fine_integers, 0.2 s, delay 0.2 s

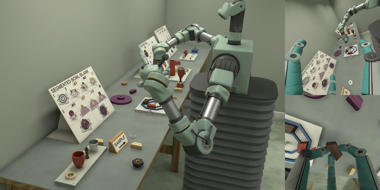R 502 -293 95, 10 -8 -99, -16 -99 6, 22, tips 0 -17 144, 24 13 147, -12 3 144. L 347 335 395, 40 -92 -7, -92 -39 -5, 142, tips 0 82 147, 71 -41 147, -71 -41 147. Base. Camera -26 1539 778, 30 -88 -37, -95 -32 1
50241,-29322,9457,30553,-2418,1707,2226,0,-1735,14431,2381,1345,14653,-1236,290,14386,34712,33466,39469,15484,-10760,14965,14210,0,8201,14657,7109,-4105,14653,-7108,-4103,14653,0,0,0

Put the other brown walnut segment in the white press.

43575,-21067,9815,30575,3265,2267,771,0,-1440,14265,1166,648,14166,-446,385,14083,34742,33494,39459,15492,-10747,14960,14210,0,8202,14656,7110,-4106,14652,-7111,-4105,14652,0,0,-4
